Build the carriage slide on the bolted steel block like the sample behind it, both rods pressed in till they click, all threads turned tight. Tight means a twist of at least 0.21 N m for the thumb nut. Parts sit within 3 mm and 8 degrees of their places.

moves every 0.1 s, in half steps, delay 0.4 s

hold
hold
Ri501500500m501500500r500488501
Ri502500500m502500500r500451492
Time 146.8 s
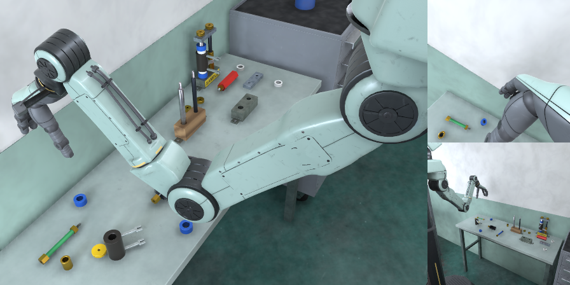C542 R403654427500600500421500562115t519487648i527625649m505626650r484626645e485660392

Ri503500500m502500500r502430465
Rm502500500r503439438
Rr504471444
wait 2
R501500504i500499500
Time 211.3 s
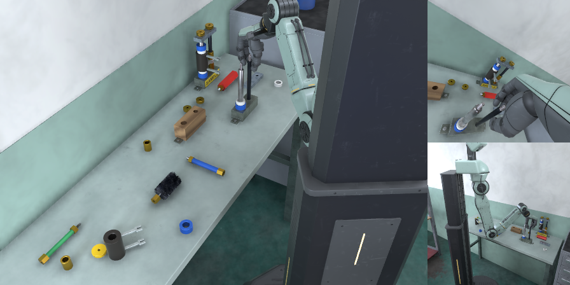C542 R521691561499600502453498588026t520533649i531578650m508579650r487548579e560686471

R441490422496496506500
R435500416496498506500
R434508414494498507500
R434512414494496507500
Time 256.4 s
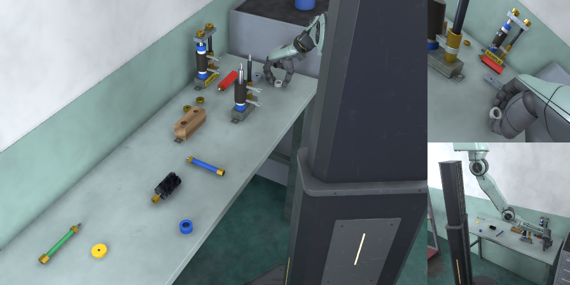C542 R550734595500600500417500556031t520531648i531580650m508582649r487549579e571639505

Rt500507499i500493499m500495500
Rt500502499i500499499m500496500
Rt500503499m500500499
R500498500t501507498i499498499m500499499r500500498
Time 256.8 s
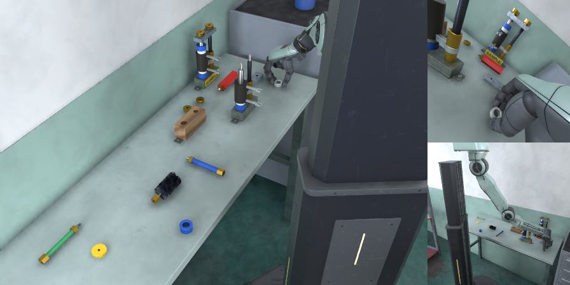C542 R550734595500600500417500556026t519533649i531576650m508579650r487549580e571639505

R500476500t501511498i499495499m500498499r500500496
R499452498t501512498i499494499m500496499
R493434494r500500496
R489426487m500495498r500500497
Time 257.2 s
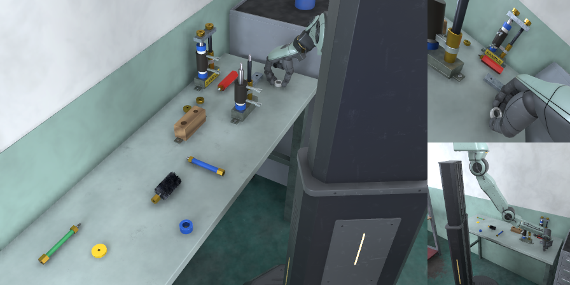C542 R550734595501600500417500556024t519533649i531575650m508576650r487549580e571639505

R484420482t501510497r500500497
R479418474498498501500r500500497
R472416468
R465414460r500501497
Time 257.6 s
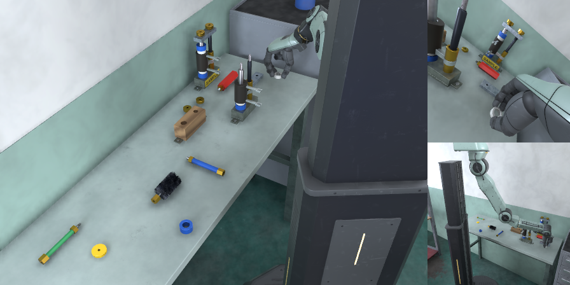C542 R549725595500600501417500556022t519536649i531575650m508577650r487549576e570643500

R459414452
R454420445498498501500t502510498i499494498r500501497
R449426443
R449430441498498501500r500501498
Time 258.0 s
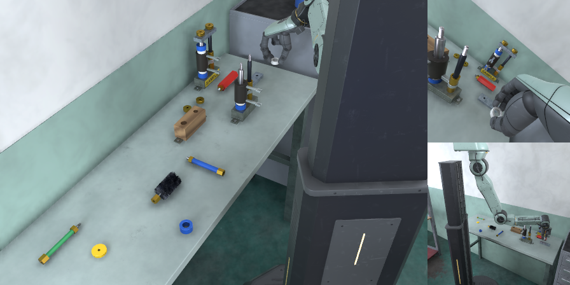C542 R544705588500600501417500555021t519536649i531575650m508577649r487549572e568647491

R445434438
R441440433
R440448429498498501500r500501499
R440462429
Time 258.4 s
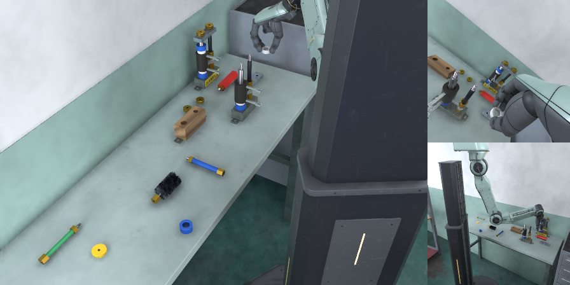C542 R534687576500600501416500555022t519535649i531575650m508577649r487550569e565650481

R444480436
R456506449498498501500
R468526463
R483534479
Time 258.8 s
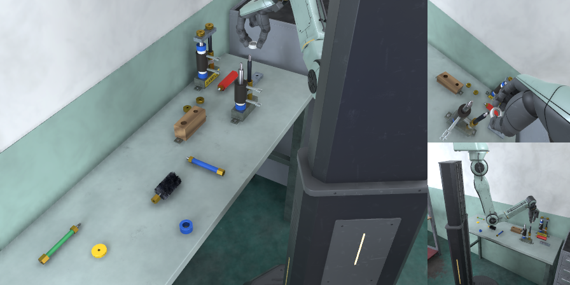C542 R521675561501600501416500554022t519535649i531575650m508577649r487551568e563652473

R494530491
R499516498
hold
hold
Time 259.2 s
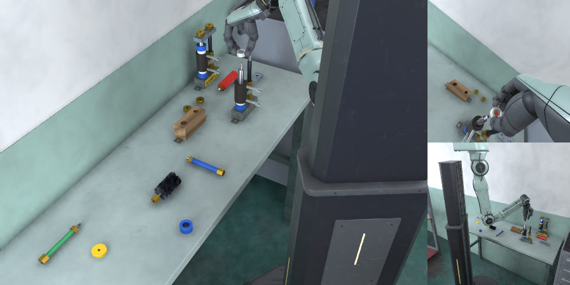C542 R512677551501600501415500553022t519535649i531575650m508577649r487552567e563654464

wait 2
R502518499
R503536497
R503538497
R501532497
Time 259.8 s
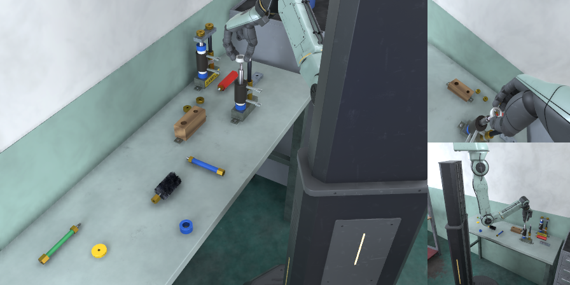C542 R512680551500600500415500553022t519535649i531575650m508577649r487552567e563654462

R500528500
R500530500
R500540500
R500548500
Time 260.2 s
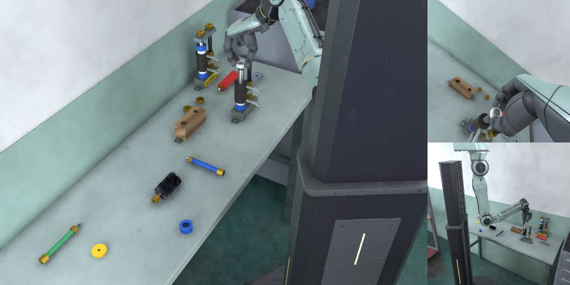C542 R513686550500600500415500553022t519535649i531575650m508577649r487552567e564654460

R500542500
R500532500
R500518500
hold
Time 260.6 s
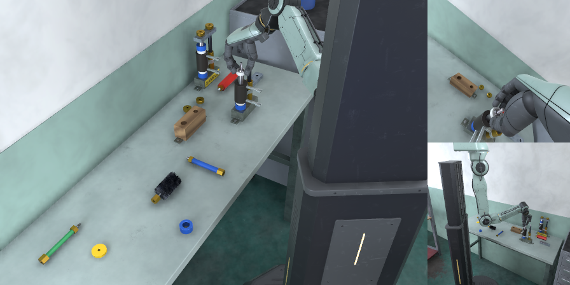C542 R513693550500600500415500553022t519535649i531575650m508577649r487552567e564654458

hold
Rt501508498i499496499m500497499
Rt500503500i500499500m500499500
Rt500499500i500501500m500501500
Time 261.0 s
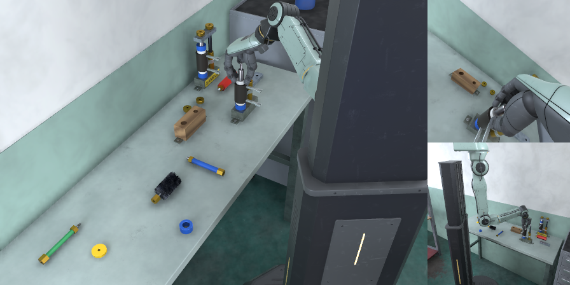C542 R513700550500600500415500553022t519535649i531575650m508577649r487552567e565654456

hold
Rt500499500i500501500m500501500
Ri500501500m500501500
Rt500497500i500503500m500503500
Rt501494500i500508500m500507500r500499503
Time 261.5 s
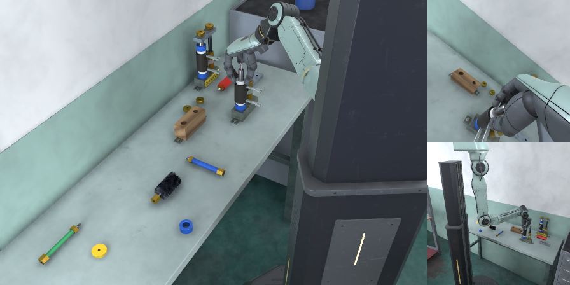C542 R513700550500600500415500553024t519534649i531576650m508578650r487552567e565654456

Rt501494499i500508500m500507500r500499506
Rr500499507
Rt500498500m500501500r500499507
Rr500499506
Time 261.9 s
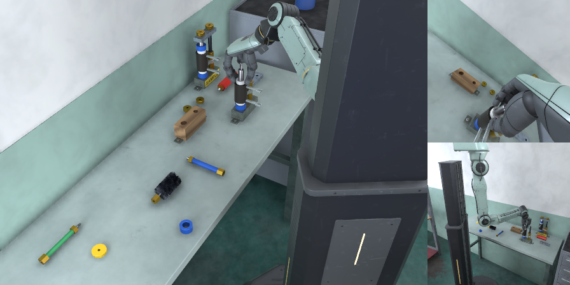C542 R513700550500600500415500553027t519533649i531577650m508579649r487552567e565654456

R500496500r500498505
R500474500r500499503
R500448500
R500426500
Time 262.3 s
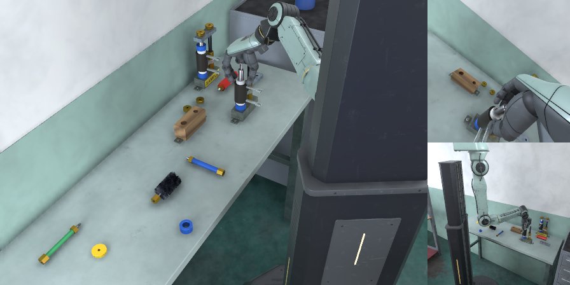C542 R513700550500600500415500553040t520526649i531585650m508586649r487550576e565654456

R498416501t500499500i500502500m500502501
R489426500498496501500t500496500i500505500m500505501
R475444497498490501500m500505500
R447462486498482501500
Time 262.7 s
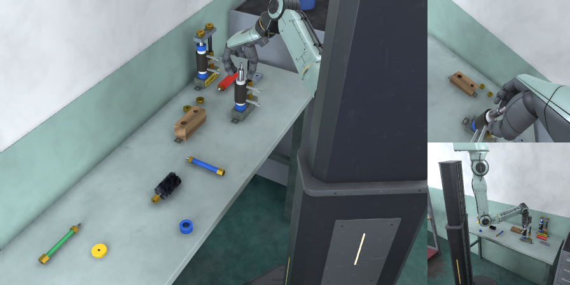C542 R513693550500600501415500553040t519526649i531585650m508585649r487548580e565654457

R425472474500474500500
R419486453500468500500
R422498434500466500500
R430510420498466501500
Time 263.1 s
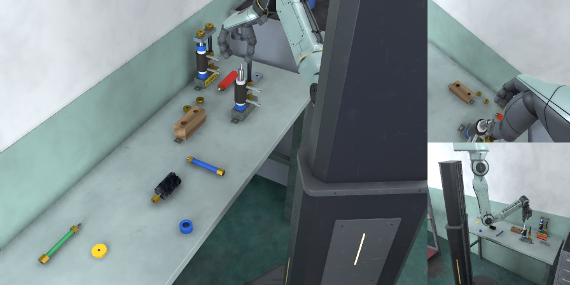C542 R509678549500600500413500549048t519523649i531590650m508590650r487548580e563654463

R439518412498466501500
R446524407498464501500
R452528405499464503500
R458534405499466503500
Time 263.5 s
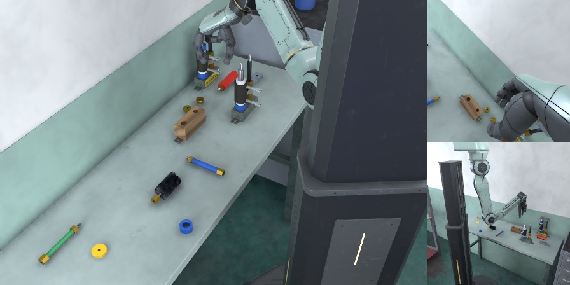C542 R491676538501600501404500526049t519522649i531590650m508590650r487549580e559653466

R462536403498466501500
R466538404498466501500
R470540402499466503500
R474542403499466503500
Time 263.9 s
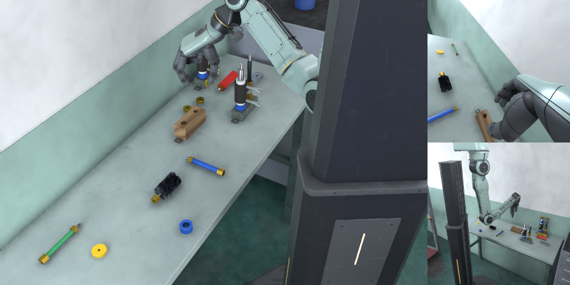C542 R480681518501600501400501500049t519522649i531590650m508590650r487549580e559654460

R476544402498466501500
R479546403498466501500
R482548402498466501500
R487550402498466501500
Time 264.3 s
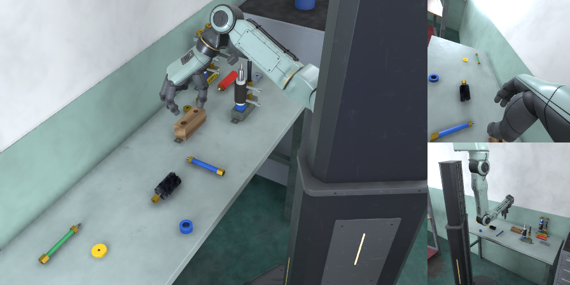C542 R472689496501600501403501474049t519522649i531590650m508590650r487549580e562654455

R490550403499466503500
R494552403497466503500
R498554404496464501500
R501554405498464501500
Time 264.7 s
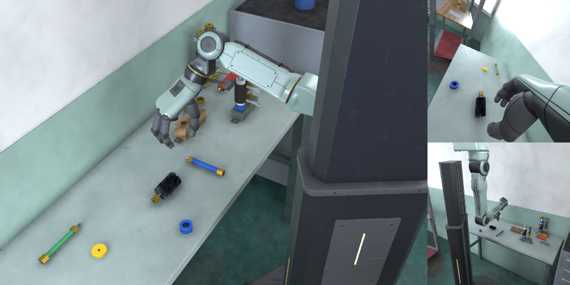C542 R468699475501600501413501450049t519522649i531590650m508590650r487549580e565655453

R504554406498466501500
R507552413498470501500
R509548425498472501500
R509538442498478501500
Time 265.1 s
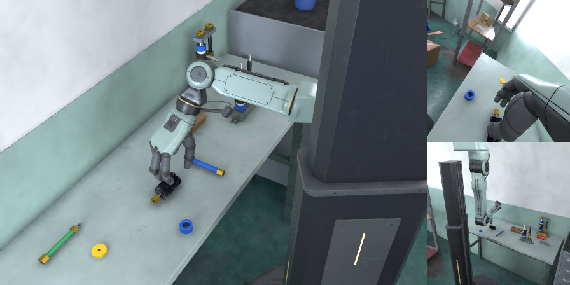C542 R466710454500600501430501429049t519522649i531590650m508590650r487549580e566655452

R508526460498486501500
R505514481
R502504495498498501500
hold
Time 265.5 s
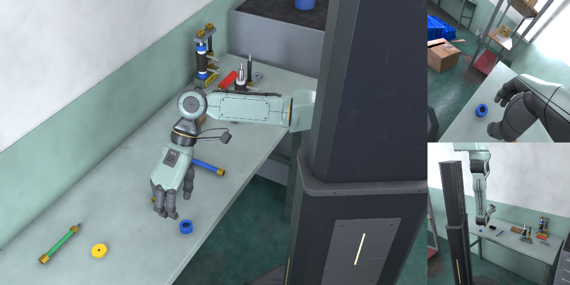C542 R468721436501600501447501415049t519522649i531590650m508590650r487549580e564655452

hold
hold
R507524497
R515546494t500504500i500498500m500498500
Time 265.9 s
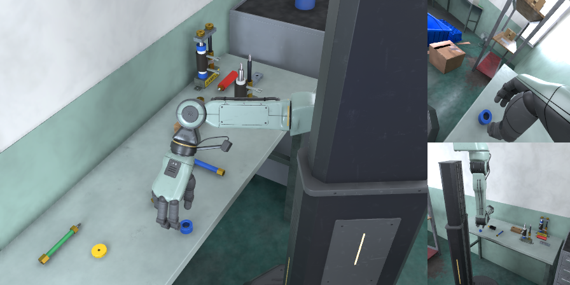C542 R469724432500600500452500413049t519522649i531590650m508590650r487549580e563655452

R515548494t500506500i500495500m500495500
R507538497i500495500
R504520499t500501500i500499500m499500500
Rt500505499i499498500m500498500r500500499
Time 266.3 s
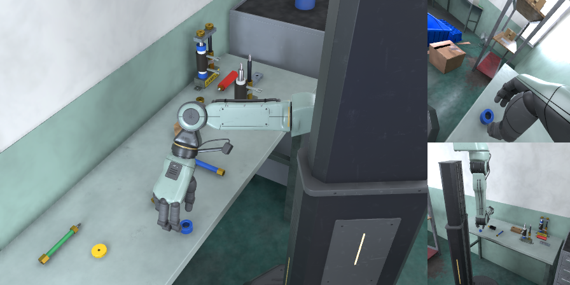C542 R470727432501600500451500413049t519522649i531590650m508590650r487549580e564654452

R499500498t500509498i499496499m500496499r500500496
Rt501511498i499495499m500495499
R500500500t500497500i501500500m500499500r500500501
Rt500493501i501502501
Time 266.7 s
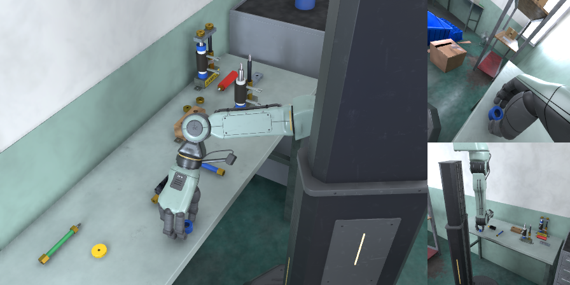C542 R471734431500600500451500413040t520527649i531586650m508587650r487549580e564655452

Rt500500501i501500500m500499500
R500502500t501510498i499496499m500496499r500500498
Rt501517496i499492498m500493498r500500496
Rt501513497
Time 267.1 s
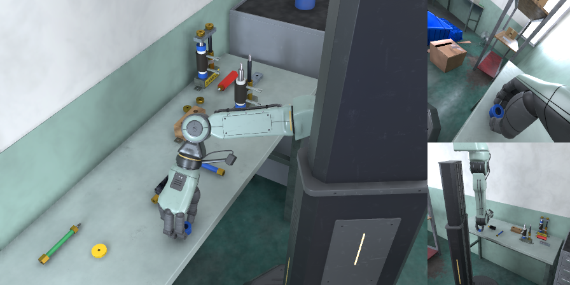C542 R471734431500600500451500413032t520532648i531583650m508584649r487548578e564655452

Rt500510497r500500497
Rt500510498m500494498r500500497
Rt500511497m499493498r500500497
R501492502i499494499r500501497
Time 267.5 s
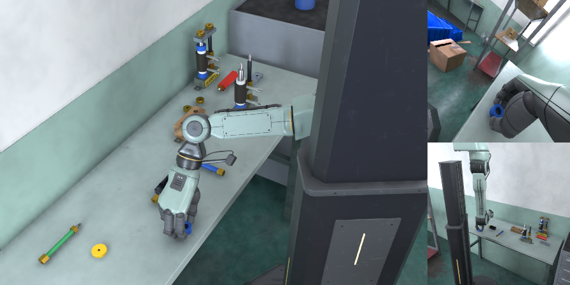C542 R471734431500600500451500413028t520535648i531581649m508582649r487549576e564655452

R500470504t501512497r500501497
R498452516501504502500m500493498r500501497
R492446540501510502500t501513497i499494499r500501497
R490446562500516500500
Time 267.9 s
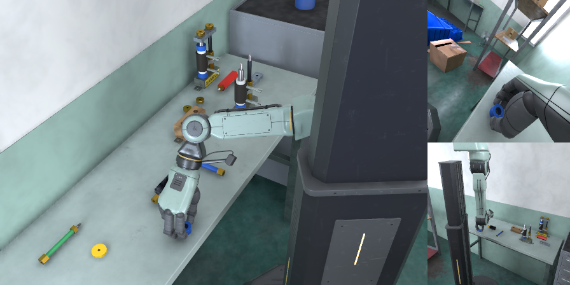C542 R471734431500600500451500413027t520535648i531581649m508582649r487549572e564655452

R490446579499520498500
R492444587499522498500t501514497i499493499m500492498r500502499
R494442593500524500500
R498444593502524499500
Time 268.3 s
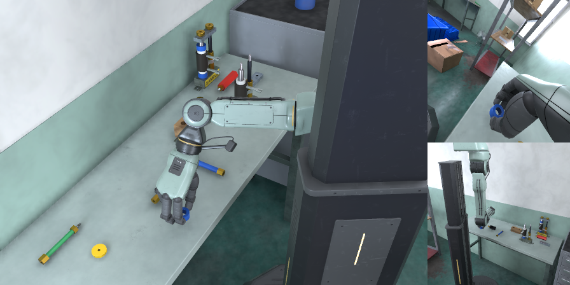C542 R470724437499600500447500415027t520535648i531581650m508582649r487550569e566655452

R503446594502522499500
R503446595502522499500
R506446597501522497500
R510448597501522497500
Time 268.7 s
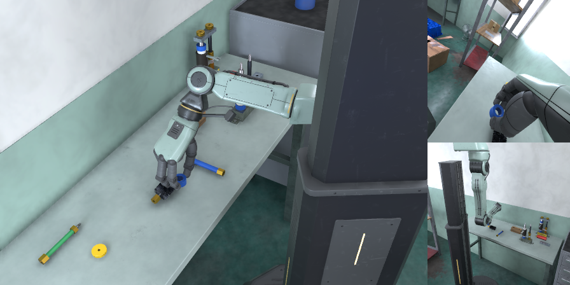C542 R469711456499600499433499426027t520535648i530581650m508582650r487552567e566655452

R514450595502524499500
R517450597502524499500
R521452597501522497500
R523454596501522497500
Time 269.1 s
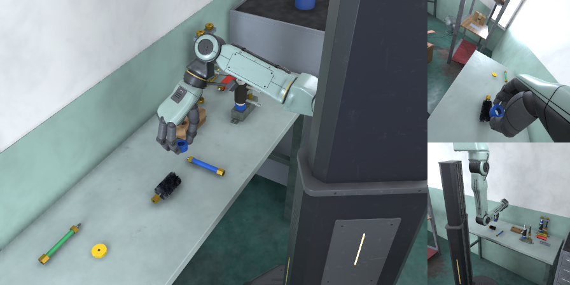C542 R470699477499600499422499438027t520535648i530580650m508582650r487552567e563654454

R526456597502524499500
R528456597502524499500
R534458596501522497500
R540462596501522497500
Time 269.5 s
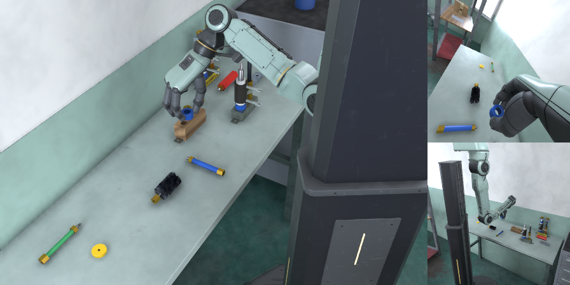C542 R473690495499600499413499451027t520535648i530580650m508582650r487552567e559654459

R544466594502522499500
R548468593502522499500
R555474590501524497500
R564482584501524497500
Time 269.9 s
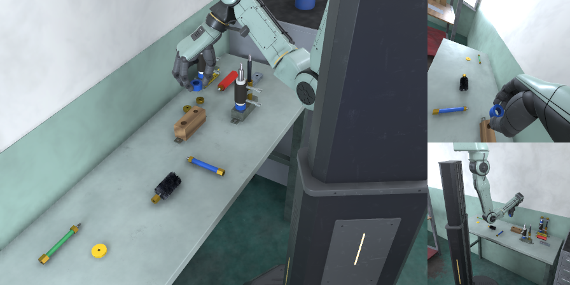C542 R481680519499600499405499468027t520535648i530580650m508582650r487552567e555653467

R575490576502522499500
R580502561500522500500
R575518537500520500500
R560528517502514499500
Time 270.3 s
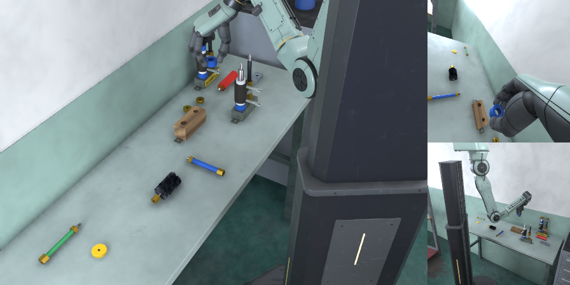C542 R492674539500600499401500486027t520535648i530580650m508582650r487552567e554651476

R536532505501508497500
R513528501
R502516499
R500506500
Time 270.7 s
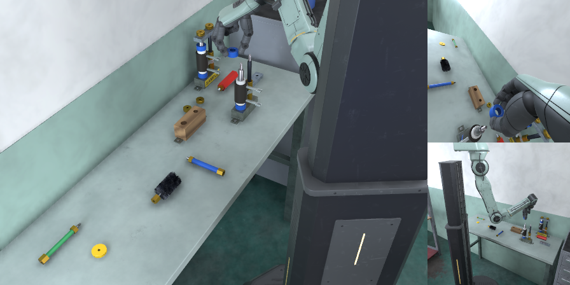C542 R509675550499600499400499501027t520535648i530580650m508582650r487552567e559651479

hold
hold
hold
hold
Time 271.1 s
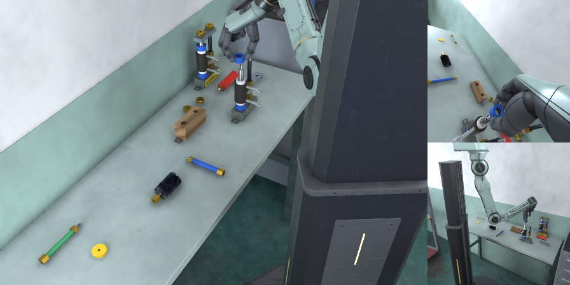C542 R512680551500600499400500503027t520535648i530580650m508582650r487552567e561651476

R506518498
R512534497502500499500
R509538496
R504532499
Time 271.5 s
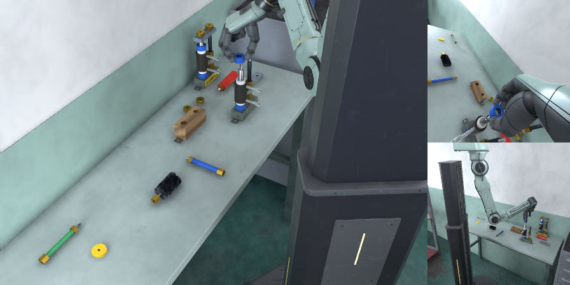C542 R512680551500600500400500503027t520535648i530580650m508582650r487552567e561651476

R500536500
R498540501
R500540500
R500534500
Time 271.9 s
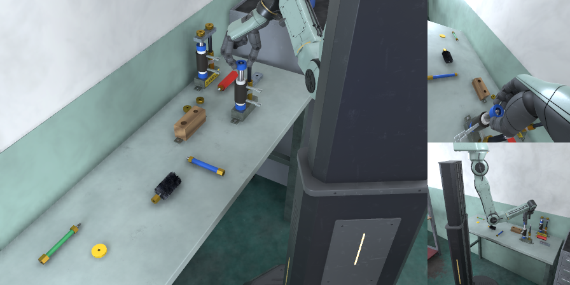C542 R514687550500600500400500503027t520535648i530580650m508582650r487552567e561652473

R500520500
hold
R500502500
hold
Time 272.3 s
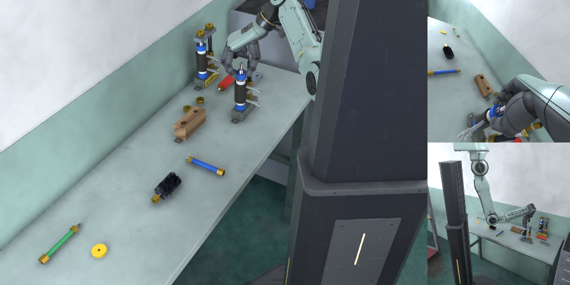C542 R513696550500600500400500503027t520535648i530580650m508582650r487552567e562652472

Rt501510497i500495498m500494498
Rt500503499i500498499m500498499
Rt500499500i500501500m500501500
hold
Ri500501500m500501500
Rt500499500i500501500m500501500
Rt500497500i500504500m500503500
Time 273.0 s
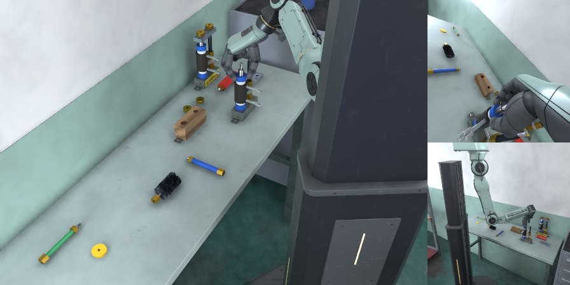C542 R513697550500600500400500503028t520534648i531580650m508582649r487552567e562653471

Rt500491500i500507500m500507500r500498503
Ri500505500r500497507
Rm500503500r500497508
R500496500m500499500r500498508
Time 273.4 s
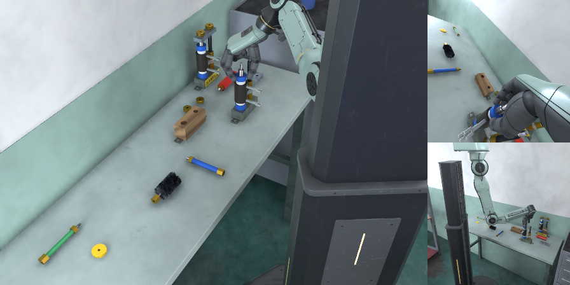C542 R513697550500600500400500503030t520533649i531582650m508583650r487552567e562653471

R500474500
R500450500r500500504
R502430499
R501422504t500498500i500502500m500502500
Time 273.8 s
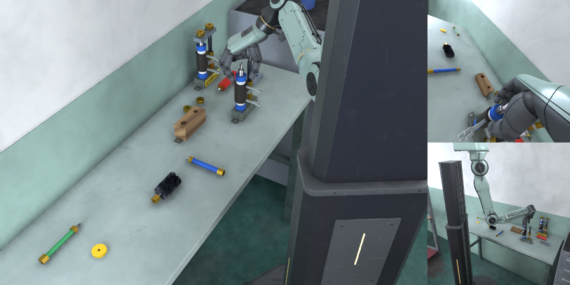C542 R513697550500600500400500503045t519525649i531588650m508590650r487550572e562653471

R505434517498506501500t500497500i500503500m500503500
R510454535498510501500
R515484554498514501500
R518514568500516500500
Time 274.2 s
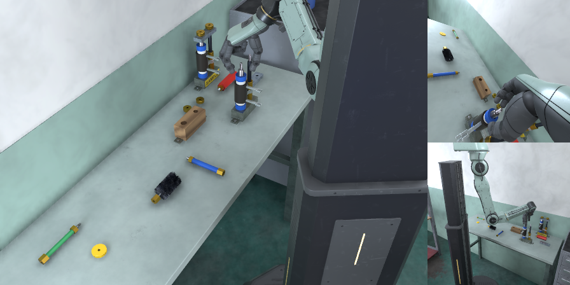C542 R514688550500600501400500503045t519524649i531588650m508588650r487548579e562652473

R521538580500520500500
R522552584500522500500
R524564581502522499500
R523570579502522499500
